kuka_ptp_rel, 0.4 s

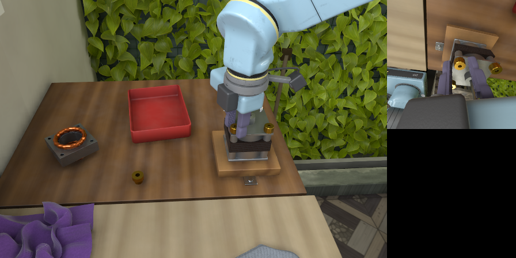R joints 22 25 -6 99 -15 66 -71, 508 -217 106, 0 0 -100, 40 -91 0, 26. Torso joints 365. Camera 618 214 463, -5 -77 -63, -100 6 1

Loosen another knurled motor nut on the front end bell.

PTP_REL {A1 -9.57, A2 2.24, A3 -13.01, A4 -2.11, A5 6.32, A6 2.21, A7 41.02}
